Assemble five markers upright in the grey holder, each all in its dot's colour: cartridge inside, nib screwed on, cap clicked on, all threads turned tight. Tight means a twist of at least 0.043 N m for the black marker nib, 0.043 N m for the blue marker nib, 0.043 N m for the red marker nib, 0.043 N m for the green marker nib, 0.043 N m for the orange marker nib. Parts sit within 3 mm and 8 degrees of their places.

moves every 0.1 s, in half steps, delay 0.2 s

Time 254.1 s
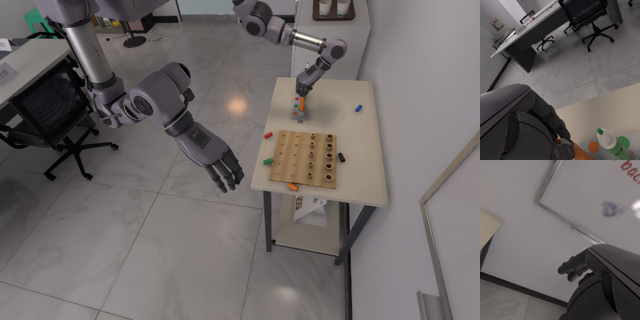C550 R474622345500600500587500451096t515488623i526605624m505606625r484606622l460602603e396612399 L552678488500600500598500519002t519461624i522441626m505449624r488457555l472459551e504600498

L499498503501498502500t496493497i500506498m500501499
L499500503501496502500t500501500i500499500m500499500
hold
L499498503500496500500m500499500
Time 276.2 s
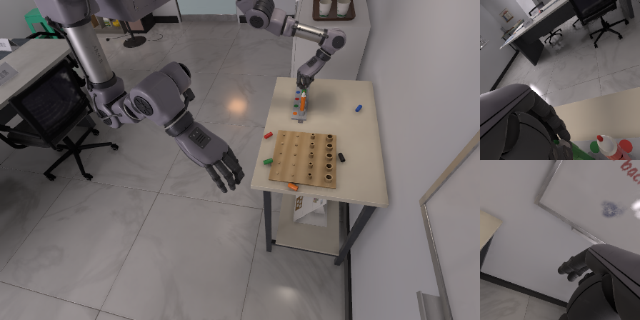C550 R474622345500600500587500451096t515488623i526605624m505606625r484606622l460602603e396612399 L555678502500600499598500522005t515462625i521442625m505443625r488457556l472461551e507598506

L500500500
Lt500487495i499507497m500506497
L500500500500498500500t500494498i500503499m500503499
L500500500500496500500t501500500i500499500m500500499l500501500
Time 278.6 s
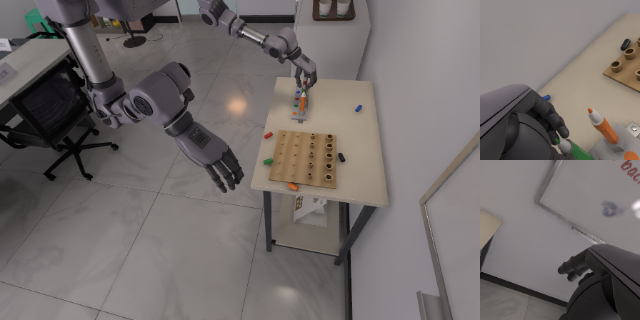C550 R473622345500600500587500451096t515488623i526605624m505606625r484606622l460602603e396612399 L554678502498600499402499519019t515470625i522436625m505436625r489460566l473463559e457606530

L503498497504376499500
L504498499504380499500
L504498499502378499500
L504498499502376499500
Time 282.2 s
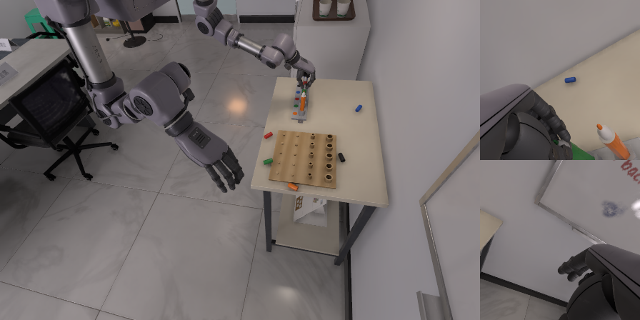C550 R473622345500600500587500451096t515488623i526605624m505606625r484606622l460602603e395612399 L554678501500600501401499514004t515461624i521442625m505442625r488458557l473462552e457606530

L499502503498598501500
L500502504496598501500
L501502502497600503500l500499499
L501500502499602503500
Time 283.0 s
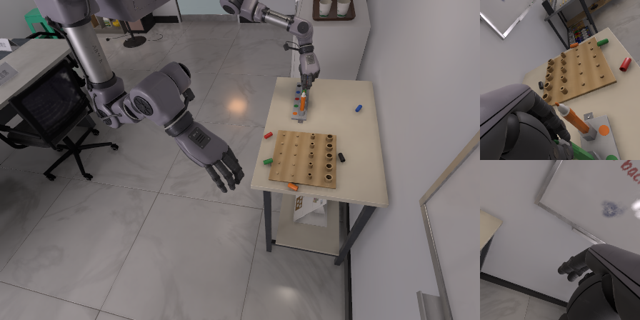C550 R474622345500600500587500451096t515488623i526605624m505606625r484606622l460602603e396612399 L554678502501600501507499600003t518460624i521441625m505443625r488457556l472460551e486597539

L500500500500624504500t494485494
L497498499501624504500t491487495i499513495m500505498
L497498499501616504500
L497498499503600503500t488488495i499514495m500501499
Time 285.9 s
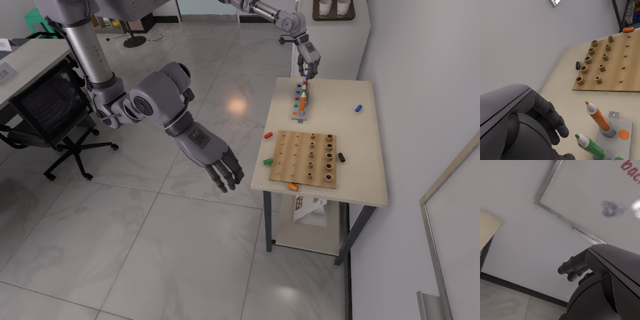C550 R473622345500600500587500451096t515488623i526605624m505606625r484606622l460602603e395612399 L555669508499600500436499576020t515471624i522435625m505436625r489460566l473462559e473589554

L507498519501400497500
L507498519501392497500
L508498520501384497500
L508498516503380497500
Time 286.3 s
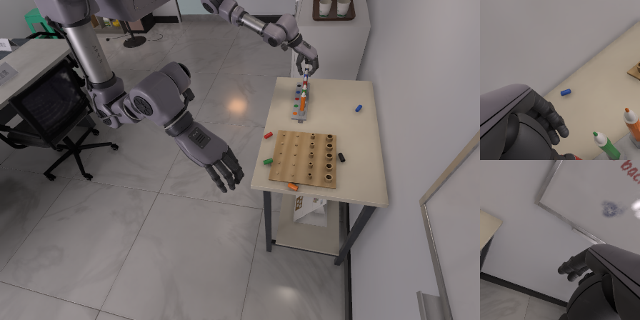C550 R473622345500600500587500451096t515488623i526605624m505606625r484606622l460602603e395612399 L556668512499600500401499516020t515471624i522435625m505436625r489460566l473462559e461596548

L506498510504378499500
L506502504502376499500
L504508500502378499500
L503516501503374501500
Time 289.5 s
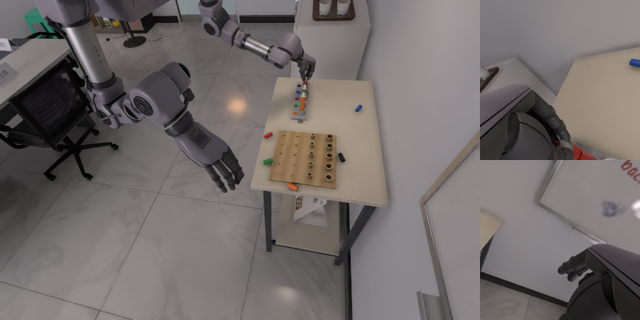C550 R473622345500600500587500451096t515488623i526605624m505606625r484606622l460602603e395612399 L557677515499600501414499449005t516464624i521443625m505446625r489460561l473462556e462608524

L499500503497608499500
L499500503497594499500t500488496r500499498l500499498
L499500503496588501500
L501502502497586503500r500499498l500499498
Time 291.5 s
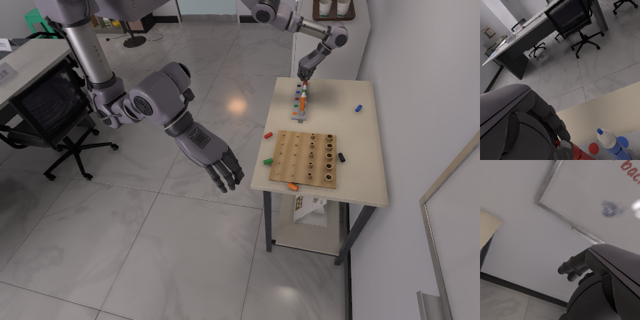C550 R473622345500600500587500451096t515488623i526605624m505606625r484606622l460602603e396612399 L558677515500600500599500511005t515464624i521443625m505446625r488457555l472460551e513594508

L499500503500500500500
hold
hold
L500500500500498500500t500492498i500505499m500502499
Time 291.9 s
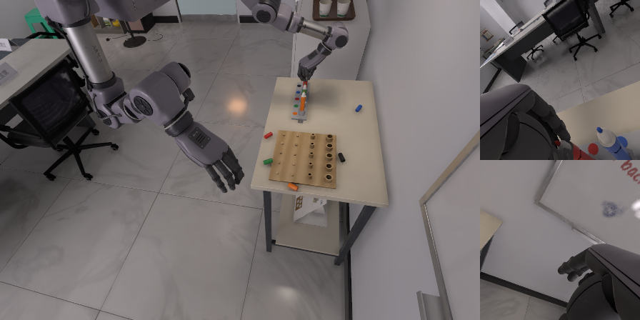C550 R473622345500600500587500451096t515488623i526605624m505606625r484606622l460602603e395612399 L558677516500600500599500510005t515464624i521443625m505446625r488457555l472460551e513594508

L500500500500494500500t500497499i500502499m500501499
L500500500502492499500t500501500i500499500m500499500
L500500500502486499500
L500500500500466500500t500501500i500499500m500499500
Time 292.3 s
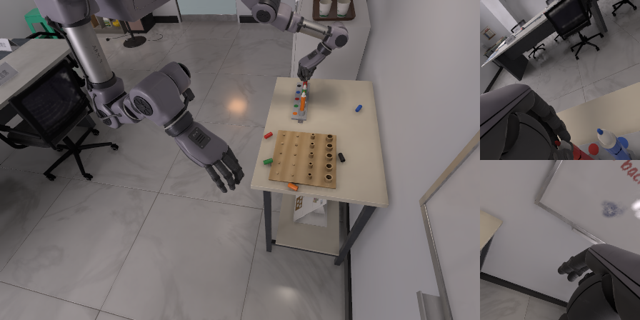C550 R473622345500600500587500451096t515488623i526605624m505606625r484606622l460602603e395612399 L558677516500600500599500514007t515465624i521442625m505445625r488457555l472460551e513594509

L501500502500444500500i500499500m500499500
L499500503500416500500t500502500i500497500m500497500
L496502501499392498500t500505500i500495500m500493500r500501502l500501502
L495500504499378498500t500505500m500490500r500501505l501502505
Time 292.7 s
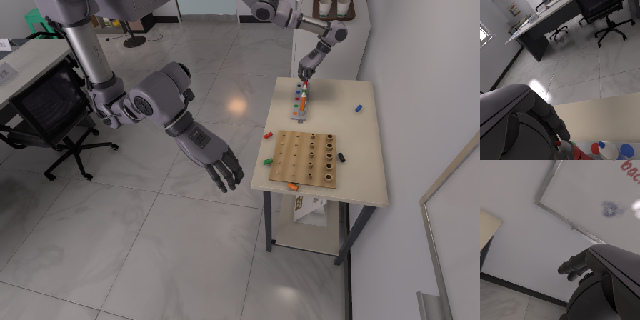C550 R474622345500600500587500451096t515488623i526605624m505606625r484606622l460602603e395612399 L558677516500600501591500541009t515467624i522441625m505444625r488457555l472460551e512593513

L496500501497378499500t500503500m500490501r500501505l501503505
L497500497497376499500t501500500m500493501r500501505l500502505
L497500497497380499500t500499500m500498501r500501505l500501504
L497500497497388499500m500502500r500501505l500500503
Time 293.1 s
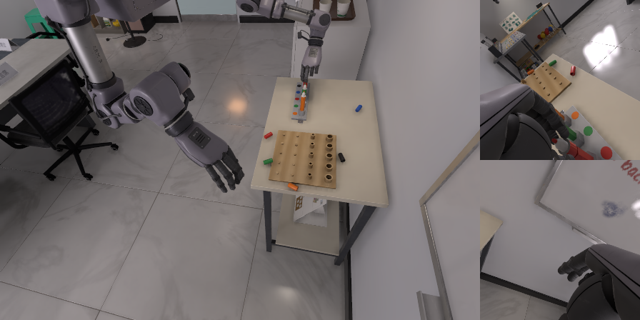C550 R473622346500600500587500451096t515488623i526605624m505606625r484606622l460602603e395612399 L558677516500600502527498596021t515471624i522437625m505434625r488459560l473462556e498593536

L497500497497396497500m500503500
L499500496499402496500m500503500l500500501
L499500496499410498500r500500501
L500500496499414496500
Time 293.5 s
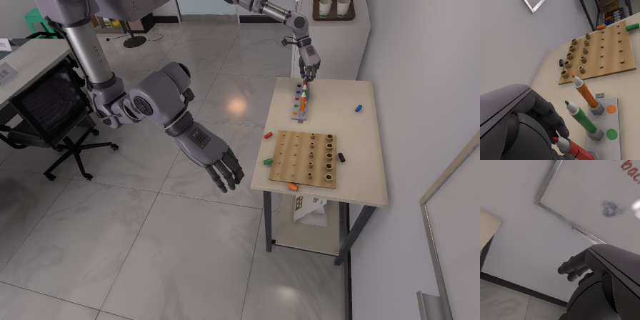C550 R473622345500600500587500451096t515488623i526605624m505606625r484606622l460602603e395612399 L557677516499600501451498587020t515470624i522436625m505435625r489460565l473462559e481590552

L500498496500416496500
L500498496501414497500
L500500496501410497500
L501502497501402497500
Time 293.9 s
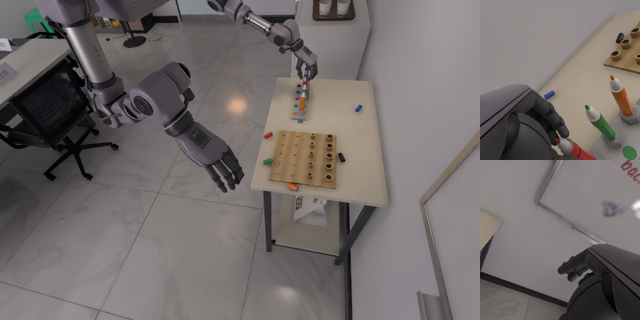C550 R473622345500600500587500451096t515488623i526605624m505606625r484606622l460602603e395612399 L557677515498600500407499535019t515470624i522436625m505436625r489460566l473463559e464597547

L501502497502392499500
L503500497504384499500
L505498496504378499500
L503498497504378499500
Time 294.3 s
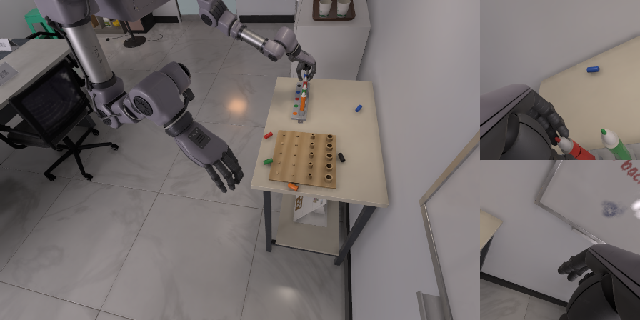C550 R473622345500600500587500451096t515488623i526605624m505606625r484606622l460602603e396612399 L557677515499600499408498462019t515470624i522436625m505436625r489460566l473463559e460606531

L504498499502378499500
L504498500503378501500
L504498500503376501500
L502498499503378501500
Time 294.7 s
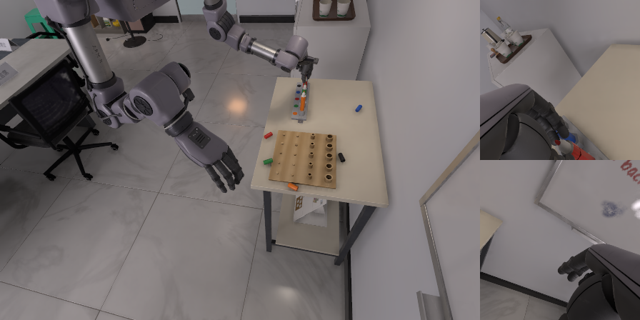C550 R473622345500600500587500451096t515488623i526605624m505606625r484606622l460602603e396612399 L558677515500600498460499408019t515470624i522436625m505436625r489460566l473463559e468610516

L500498500503378503500
L500498500501390504500
L503496501501406504500
L500498500501440502500
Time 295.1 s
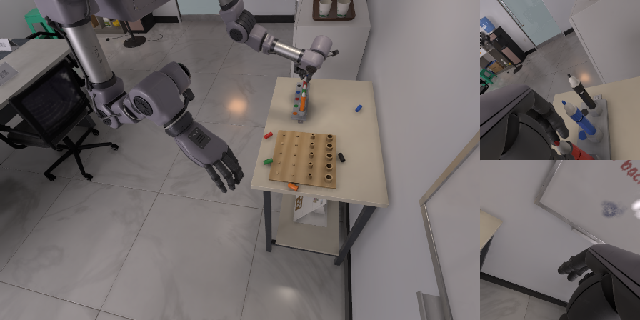C550 R474622345500600500587500451096t515488623i526605624m505606625r484606622l460602603e395612399 L558677515501600500552499415019t515470624i522436625m505436625r489460566l473463559e493606503

L500498500501474502500
hold
hold
hold
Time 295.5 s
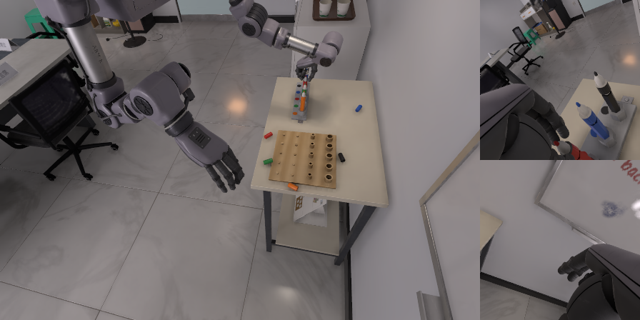C550 R473622345500600500587500451096t515488623i526605624m505606625r484606622l460602603e395612399 L558677515500600500573500432019t515470624i522436625m505436625r489460566l473463559e500602502

hold
L500500500500502500500t500498500i500501500m500503500
L500500500500504500500t500496500i500504500m500505500
L499500498500506500500t500496500m500505500
L499500498500506500500t500496500i500504500m500505500
L500500500500506500500t500496500i500504500m500505500
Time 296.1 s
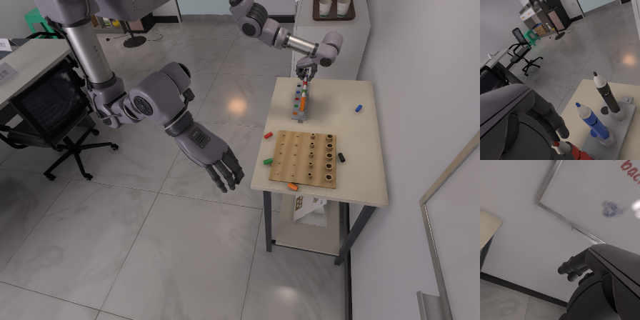C550 R473622345500600500587500451096t515488623i526605624m505606625r484606622l460602603e395612399 L558677515500600500572500431014t515468624i522438625m505440625r489460566l473463559e500603502

L500500500500512500500t500496500i500504500m500505500
L500500500500532500500t500501500i500504500m500503500
L499502498500556500500t500499500i500502500
L497504499500586500500t501493498i500502499m500503498r500500499
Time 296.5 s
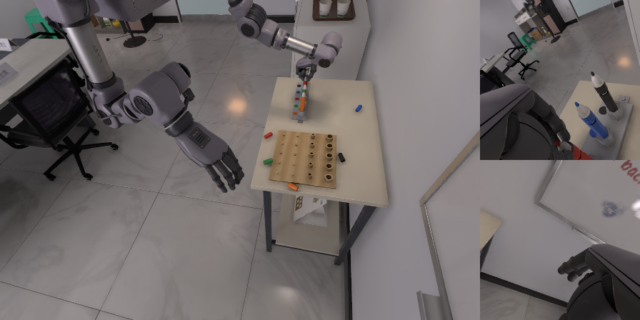C550 R474622345500600500587500451096t515488623i526605624m505606625r484606622l460602603e395612399 L558677515500600500566500425008t515466625i521442625m505444626r489460566l473463559e497604502

L497502499499608498500t501486496i500504498m500504497r500500497l500500498
L497502499500620500500t501483494i500506497m500506497
L497502499500624500500t501485495r500500497l500500497
L499500498499624498500i499508497m500507497r500500497
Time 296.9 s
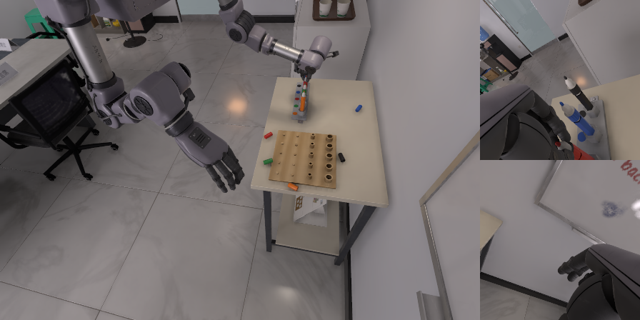C550 R473622345500600500587500451096t515488623i526605624m505606625r484606622l460602603e396612399 L558677515500600500507500400006t516464624i521443625m505445625r489460564l473463558e480610507

L496502500497620499500l500500498
L496502501497622499500r500500497l500500498
L498500501497622499500
L496500501497622499500t500487496r500499497l500500498
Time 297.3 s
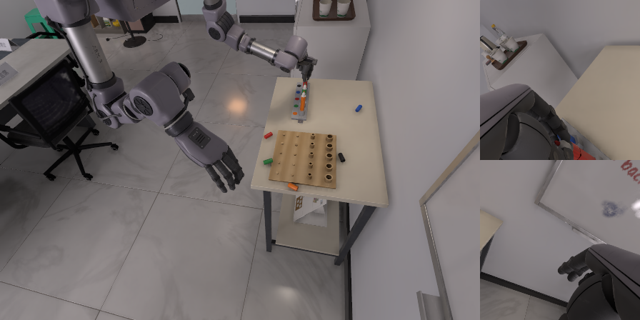C550 R473622345500600500587500451096t515488623i526605624m505606625r484606622l460602603e395612399 L558677515499600500436500423005t516464624i521443625m505445625r489460561l473463556e465610518

L496502501497616499500
L499500503497606499500r500499498l500499498
L499500503497592499500
L499502503498586501500t500486495i499507498r500499498l500499498
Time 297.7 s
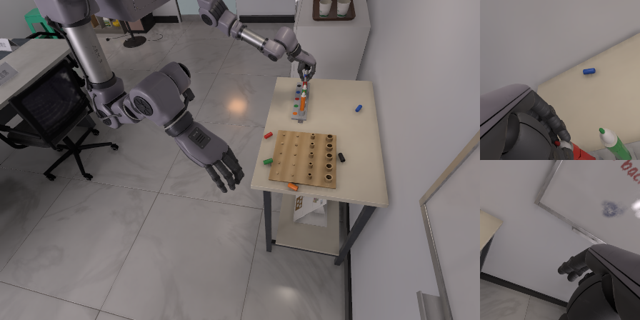C550 R474622346500600500587500451096t515488623i526605624m505606625r484606622l460602603e395612399 L557677515499600501400499508005t515464624i521443625m505445625r488459558l473463554e461600542

L499502503498584501500
L499502503499584503500
L499502503499586503500r500499500l500499499
L499502503497592503500
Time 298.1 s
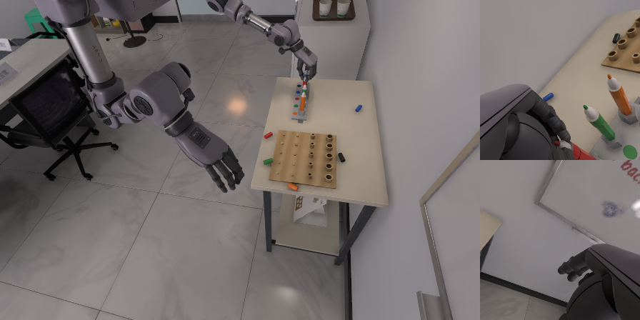C550 R474622345500600500587500451096t515488623i526605624m505606625r484606622l460602603e395612399 L557677515500600501424499565005t515464624i521443625m505445625r488458556l473461552e471592552

L499500503497598503500
L501500502497608503500
L500502500499614503500
L502502499499620503500
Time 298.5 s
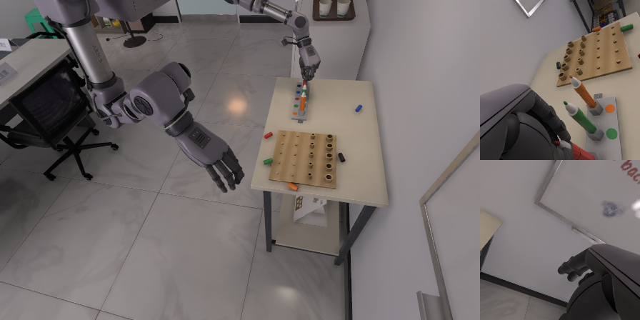C550 R474622345500600500587500451096t515488623i526605624m505606625r484606622l460602603e395612399 L557677516500600501472499596005t515464624i521443625m505445625r488457556l472461551e483590550

L500502500499624503500
L500500500501624504500
L499500498501620504500
L499500496501608504500
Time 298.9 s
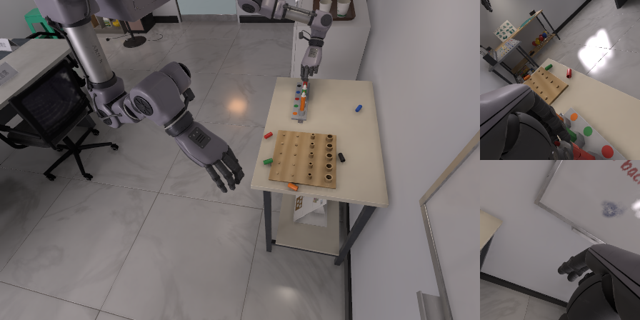C550 R474622345500600500587500451096t515488623i526605624m505606625r484606622l460602603e396612399 L558678516502600500554499584005t515464624i521443625m505445625r488457556l472461551e502593531

L499500496503592503500
L499500498503560501500
L500500500503526501500
Lt500487496m500505498l500499500
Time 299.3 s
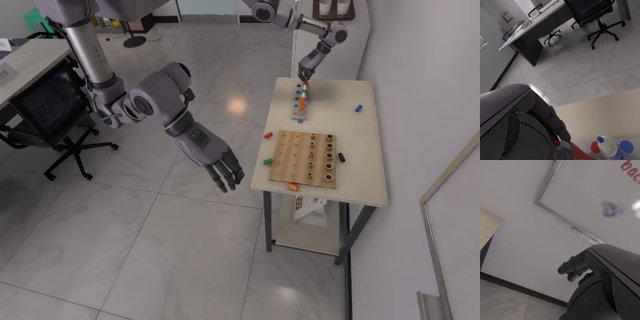C550 R473622345500600500587500451096t515488623i526605624m505606625r484606622l460602603e396612399 L558678516500600499599500516005t515464624i521443625m505445625r488457556l472461551e513594509

Lt499491497i500505498m500504499
L500500500t499492497
L500500500500498500500t500496499i500502499m500502499
L500500500500496500500t501500500i500500501m500500499l500501500
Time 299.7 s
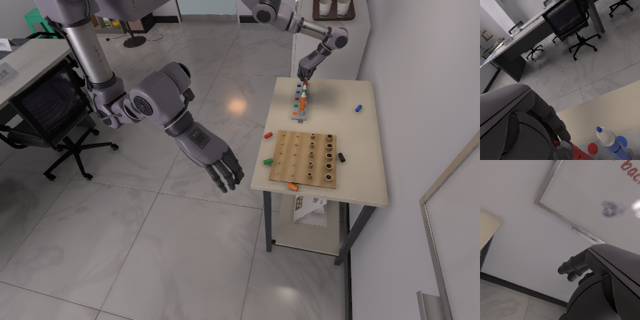C550 R473622345500600500587500451096t515488623i526605624m505606625r484606622l460602603e396612399 L558678516500600500599500510005t515464624i521443625m505445625r488457556l472460551e513594508

L501500502500492500500i500499500m500499500
L501500502500490500500t501500500i500499500m500499500
L500500500500474500500t500501500m500499500
L498500501500450500500t500502500i500498500m500498500
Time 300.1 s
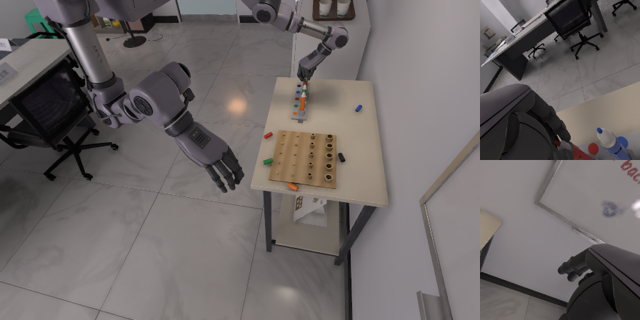C550 R473622345500600500587500451096t515488623i526605624m505606625r484606622l460602603e395612399 L558678516500600500599500513008t515466624i521442626m505444625r488457556l472460551e513593508

L497502503500420500500t500506500i501494500m500493500r500501501l500500501
L497502503500396500500i500495500m500491500r500501505l500501504
L496500501500382500500t500503500m500491500r500503507l500502506
L496500500499378498500m500493500r500502507l500501506
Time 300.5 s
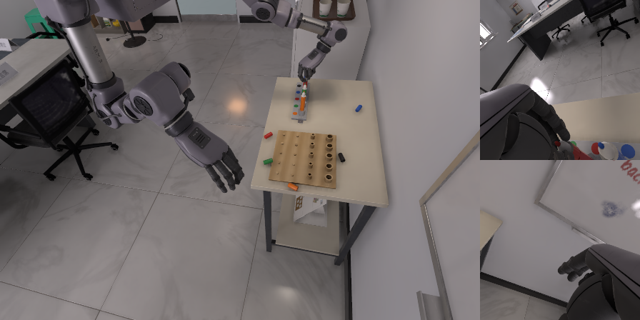C550 R474622345500600500587500451096t515488623i526605624m505606625r484606622l460602603e395612399 L558678516500600501584500554015t515469625i522438625m505440625r488457557l472461551e509593520

L497500499497376499500t500499500r500501505l500501505
L497500497497378499500m500501501r500500503
L497498497497384499500m500503501r500500502
L497500497497392499500m500504500
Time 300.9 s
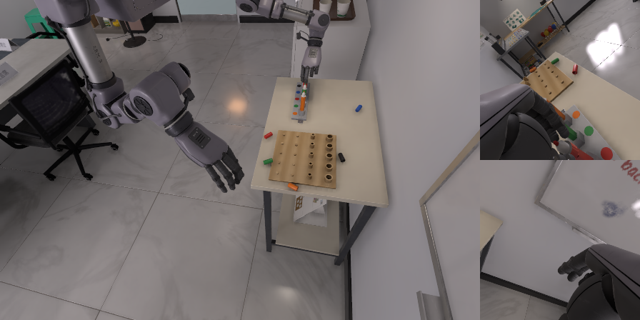C550 R473622345500600500587500451096t515488623i526605624m505606625r484606622l460602603e395612399 L557678516499600502513498599022t515471625i522436625m505432625r489460564l473462558e491592544

L499500496499400496500
L499500496499408496500
L499500496499414496500
L500500496499414498500
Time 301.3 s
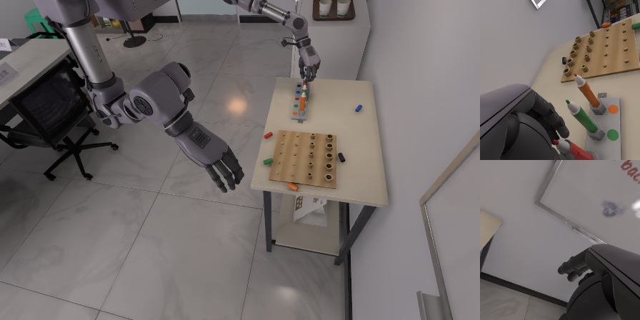C550 R473622345500600500587500451096t515488623i526605624m505606625r484606622l460602603e395612399 L557678516499600501442498581019t515470625i522436625m505436625r489460566l473463559e474591552

L500498496501416497500
L500498496501416497500
L501500497501410497500
L503502497503396497500
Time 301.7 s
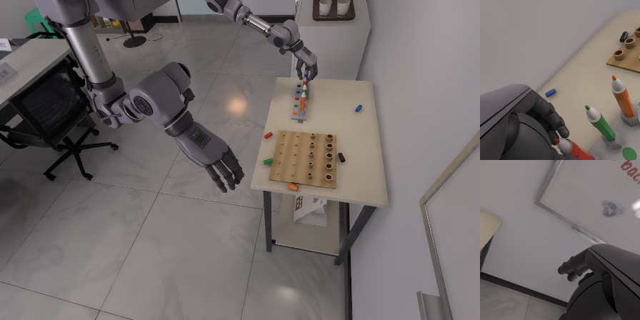C550 R473622345500600500587500451096t515488623i526605624m505606625r484606622l460602603e395612399 L557678515498600500406499533019t515470625i522436625m505436625r489460566l473463559e462598545

L505500496504386499500
L505500496502382499500
L504498499504380499500
L502498499504378499500
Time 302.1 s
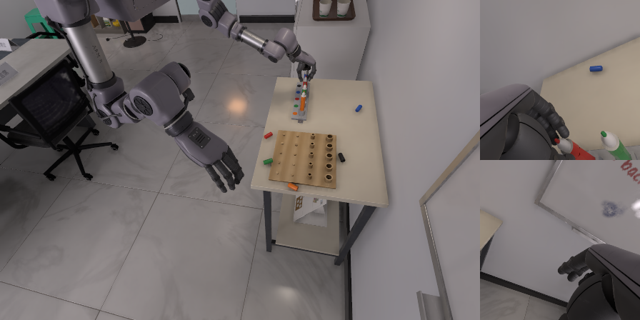C550 R473622345500600500587500451096t515488623i526605624m505606625r484606622l460602603e396612399 L557678515499600499405499469019t515470625i522436625m505436625r489460566l473463559e460605532

L503498497502378499500
L504500499503376501500
L504498499503376503500
L502498499503378503500
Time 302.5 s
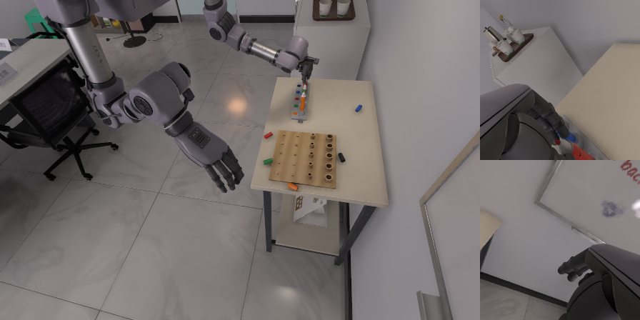C550 R473622345500600500587500451096t515488623i526605624m505606625r484606622l460602603e395612399 L558678515501600499473499404019t515470625i522436625m505436625r489460566l473463559e476610510

L501498502503386501500
L501496502501398502500
L501496502501424502500
L500498500501460502500
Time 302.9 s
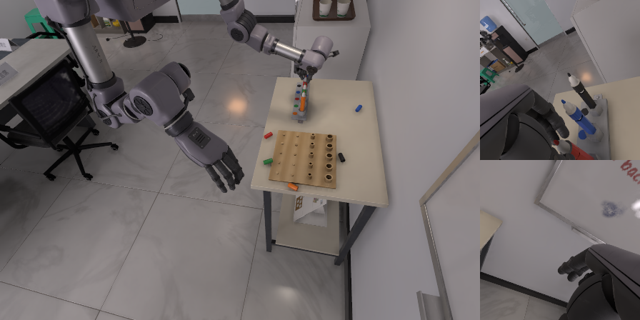C550 R474622345500600500587500451096t515488623i526605624m505606625r484606622l460602603e395612399 L558678515501600500553500415019t515470625i522436625m505436625r489460566l473463559e496605502

L497500499501486502500
hold
hold
hold
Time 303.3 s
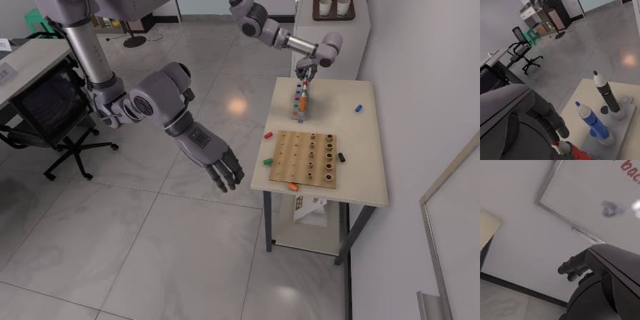C550 R473622345500600500587500451096t515488623i526605624m505606625r484606622l460602603e395612399 L558678515500600500574500432019t515470625i522436625m505436625r489460566l473463559e500602502

L500500500500504500500t500499500i500501500
L502500499500506500500t500495500i500505500m500504500
L500500500500506500500
L500500500500506500500t500495500i499506500m500504500
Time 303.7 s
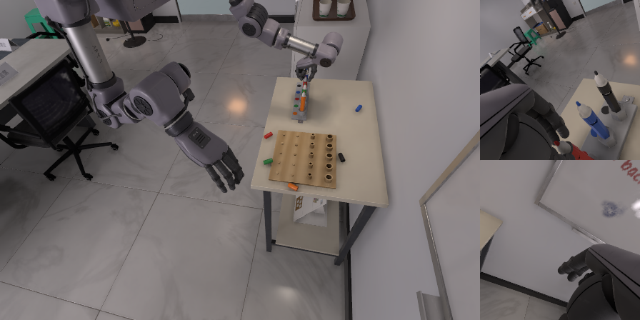C550 R473622345500600500587500451096t515488623i526605624m505606625r484606622l460602603e395612399 L558678515500600500572500431019t515470625i522436625m505436625r489460566l473463559e500603502

L500500500500506500500t500495500i499506500m500505500
L500500500500510500500t500495500i499506500
L500500500500532500500t500500499i500501499m500505500
L499502498498558501500t500495498i500503498m500501499
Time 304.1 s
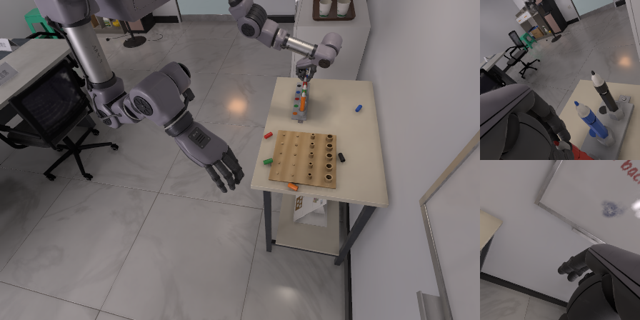C550 R473622345500600500587500451096t515488623i526605624m505606625r484606622l460602603e395612399 L558678515500600500570500428009t515465625i521442626m505441625r489460566l473463559e499603502

L497502497498586501500t501489496i500505498m500503498r500500498l500500499
L497502499500606500500t501484495i499508498m500504498r500500497l500500497
L496502500502620499500t501484495m500506498
L497502499499622498500t501486495i499509497m500506497r500500497
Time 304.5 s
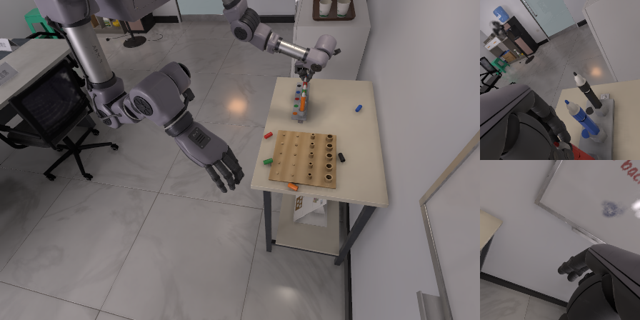C550 R474622345500600500587500451096t515488623i526605624m505606625r484606622l460602603e396612399 L558678515499600499528500404006t516464624i521444625m505443625r489460565l473463559e485609505

L497502499499624498500r500500497l500500498
L496502501499622498500l500500498
L496500501499622498500r500500497l500500498
L496500501498624501500l500499498
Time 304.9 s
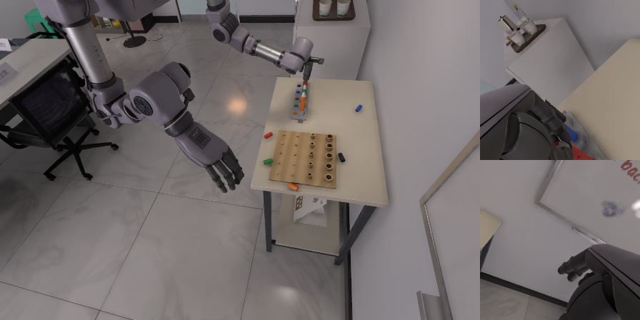C550 R473622345500600500587500451096t515488623i526605624m505606625r484606622l460602603e395612399 L558678515499600501445500417004t516463624i521444626m505443625r489460561l473463556e466610518

L496500501498618501500
L497502503497614499500r500499498l500499498
L497500503497604499500
L500500504498594501500
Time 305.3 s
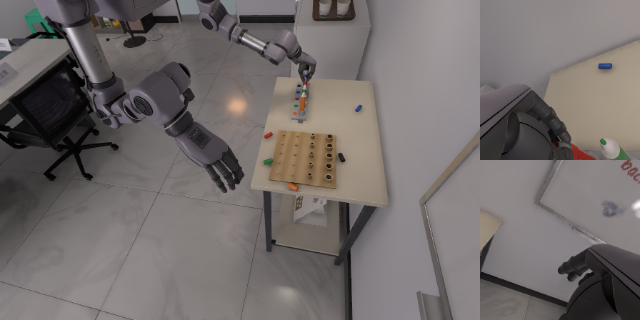C550 R473622345500600500587500451096t515488623i526605624m505606625r484606622l460602603e395612399 L557678515499600501401499489004t515463624i521444626m505443625r489460559l473462553e460602538

L501500502496584501500r500499498l500499499
L501502504496582501500
L500502504499582503500
L500500504499586503500
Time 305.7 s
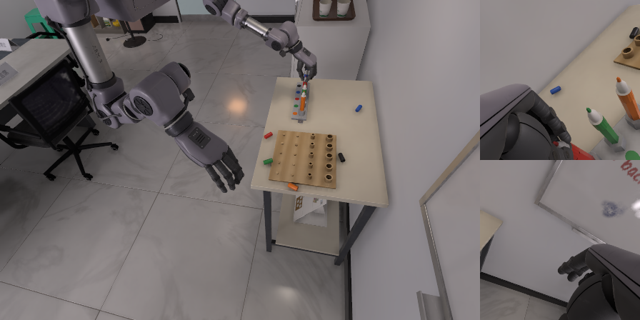C550 R473622345500600500587500451096t515488623i526605624m505606625r484606622l460602603e395612399 L557678515500600501412499547004t515463624i521444626m505443625r488459557l473461552e465596547

L499500503499592503500
L501500502497600503500
L503500501497608503500
L503500501499616503500
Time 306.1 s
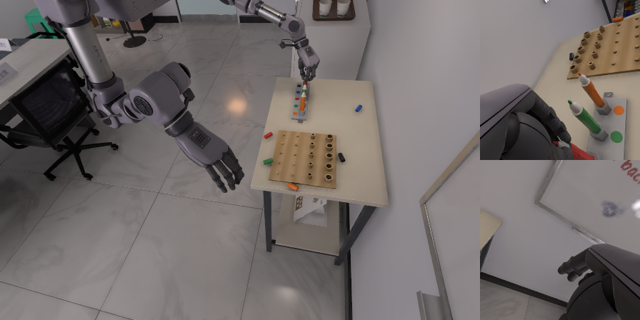C550 R473622345500600500587500451096t515488623i526605624m505606625r484606622l460602603e395612399 L557678516500600502455499589004t516463624i521444626m505443625r488458556l472461552e479590552

L502500499499620503500
L502500499499622503500
L502500499501624504500
L501500497501620504500
